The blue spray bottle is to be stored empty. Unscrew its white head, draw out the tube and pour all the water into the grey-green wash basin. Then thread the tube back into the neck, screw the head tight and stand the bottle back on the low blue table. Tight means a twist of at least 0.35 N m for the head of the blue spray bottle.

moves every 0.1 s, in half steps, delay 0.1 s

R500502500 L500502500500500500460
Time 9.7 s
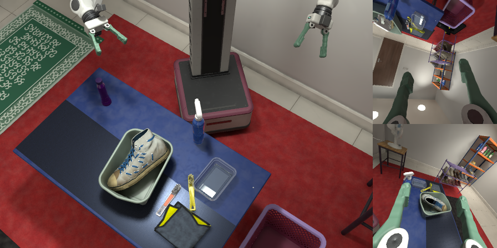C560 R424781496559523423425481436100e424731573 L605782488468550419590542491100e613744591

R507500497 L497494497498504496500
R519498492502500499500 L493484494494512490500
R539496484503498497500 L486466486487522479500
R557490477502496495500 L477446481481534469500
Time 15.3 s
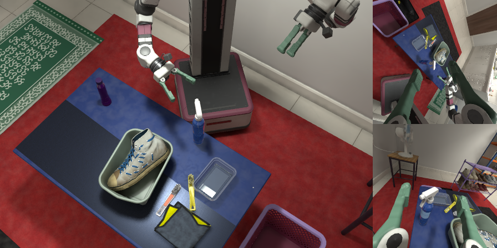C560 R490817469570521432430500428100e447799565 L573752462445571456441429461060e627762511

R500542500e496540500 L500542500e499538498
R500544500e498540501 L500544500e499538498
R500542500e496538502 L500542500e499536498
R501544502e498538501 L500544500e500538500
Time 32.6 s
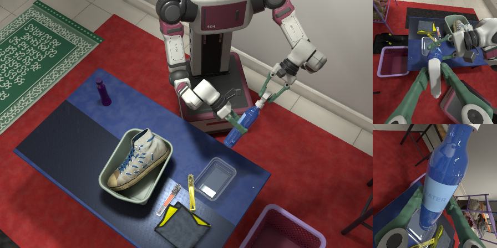C560 R547834437570553452490441420040e482840504 L564807455445570455419468549023e615817508

hold
hold
L500500500503494503500
L500500500525468520500
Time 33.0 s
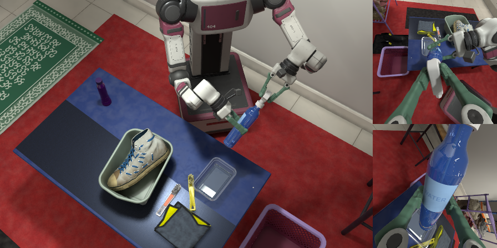C560 R547834437570553452489441420040e482840504 L564807455445570455419467547021e615817508

L501500502548438539500
L501500502556426548500
L503502501558424548500
L503500501559424549500
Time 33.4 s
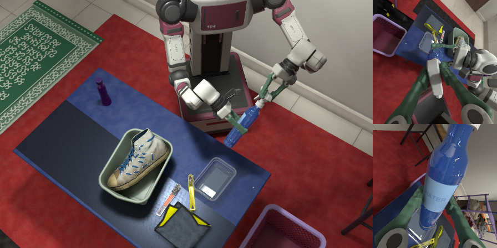C560 R547834437570553452489441420040e482840504 L564807455445570455427433485020e615817508

L501500502559424549500
L501500502559424549500
L500500500559424549500
L502500499558424548500
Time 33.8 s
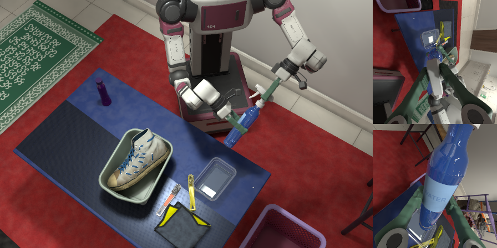C560 R547834437570553452490441420040e482840504 L564807455445570455481437425020e616817508

L503500501558424548500
L503502501559422549500
L503500501558422548500
L503500501558422548500
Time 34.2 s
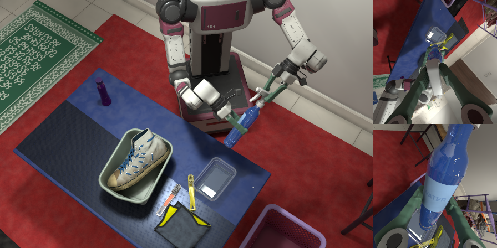C560 R547834437570553452490441420040e482840504 L564807455444570456546482413020e616816508

L503502501558422548500
L503502501560422547500
L503500501560424547500
L503502501560424547500
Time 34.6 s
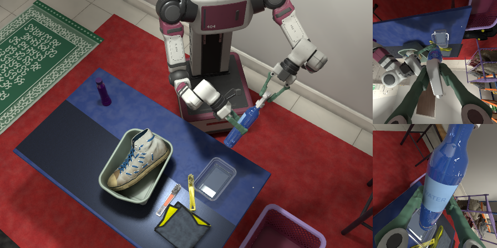C560 R547834437570553452489442420040e482840504 L564807455444570455582538457020e616816508

L503502501560422547500
L503500501560422547500
L502500504560424547500
L502500504560424547500
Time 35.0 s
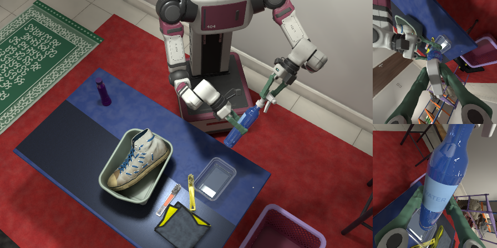C560 R547834437570553452489442420040e482840504 L564806455445570455565570529020e616816508

L501502502557430544500
L501502502535458527500
L501502502513484510500
hold
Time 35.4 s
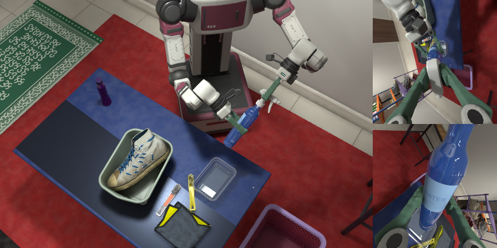C560 R547834437570553452489441420040e482841504 L565806455445570455533568566020e616816508

L500502500
L500500500
L504494505
L507490508
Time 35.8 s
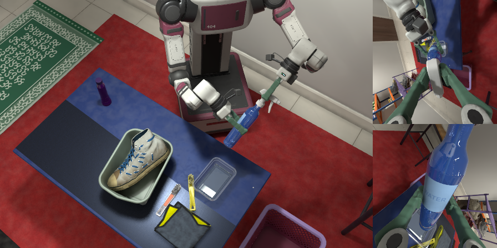C560 R547834437570553452489441420040e482841504 L565806456445571455533568566020e617816508

L507494506
hold
L500502500
hold
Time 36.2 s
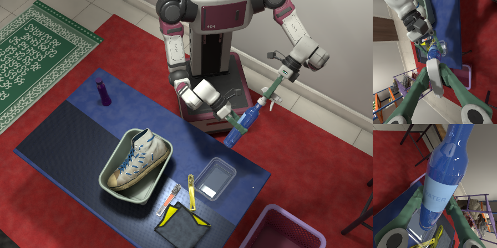C560 R547834437570553452489441420040e482841504 L566805456445571455533568566020e618815508

hold
R497504499 L504494505
R495506498 L511486511
R491512495 L521474520
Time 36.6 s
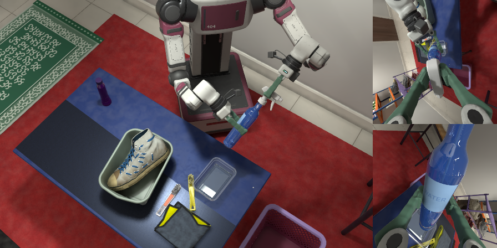C560 R547834436570553452489441420040e482841504 L567803457445571455533568566020e619813508

R487516490 L532462526
R487520488 L538454530
R487520488 L540450534
R485520489 L540450534
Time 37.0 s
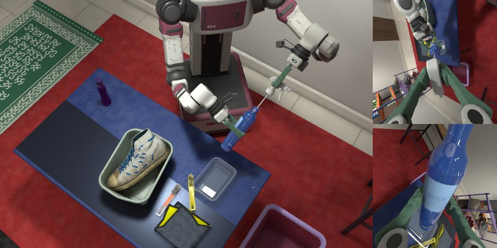C560 R544838434570553452489441420040e479841504 L575793464445571455533568566020e630803512

R483520490 L540450534
R485520489 L537452532
R487518488 L534456531
R488516492 L529466523
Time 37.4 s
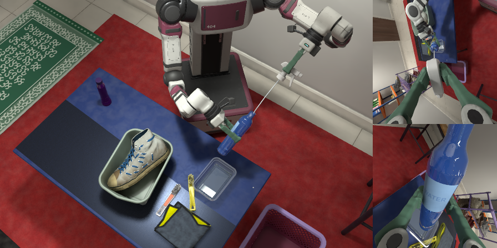C560 R541842431570553452489442420040e476841504 L584782471445571455533567566020e639792519

R491512495 L519478516
L510490509
hold
L500502500
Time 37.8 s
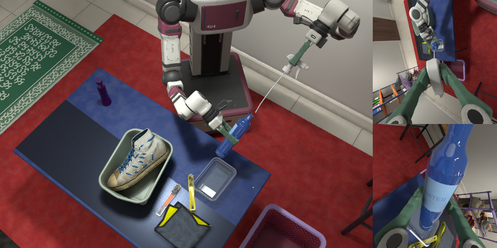C560 R540843431570553452489441420040e475841504 L586778473445571455533568566020e642788522

hold
hold
R494498496503504497500
R484494492505508491500
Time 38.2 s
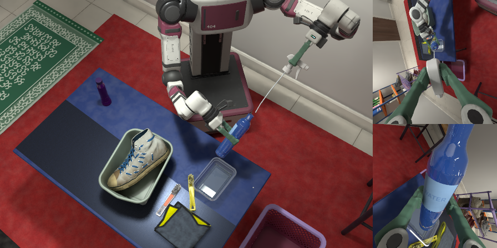C560 R539843430570553452488442419040e475841504 L586778473445571455533568566020e642788522

R470490484508516484500
R459484478512524478500
R447478472516532470500
R436474466518536465500
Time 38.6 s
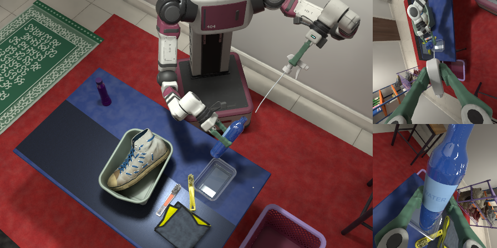C560 R530839425569546444465454418040e467840504 L586778473445571455533568566020e642788522

R433476463519538462500
R431480463521540461500
R432484465521540461500
R434490464520540464500
